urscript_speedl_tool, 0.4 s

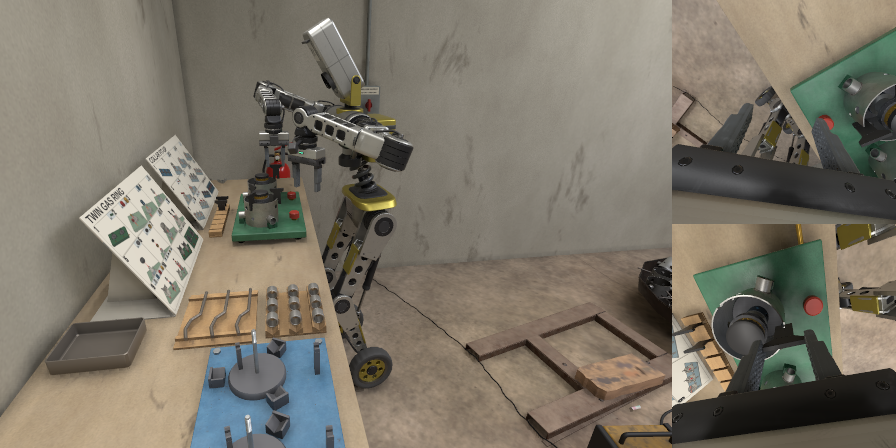R -232 378 1464, 0 100 0, 99 0 15, 47. L -87 366 1149, 0 100 0, -82 0 58, 71. Base. Camera 571, 0 40 92, 100 -1 0

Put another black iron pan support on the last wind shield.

speedl(in_tool([0.001, 0.001, 0.009, 0.00, 0.00, -0.03]), a=5) # right
rq_move(169) # right
speedl(in_tool([0.000, 0.000, 0.000, 0.00, 0.00, 0.00]), a=5) # left
rq_move(92) # left
set_base([0.000, 0.000, 0.000])
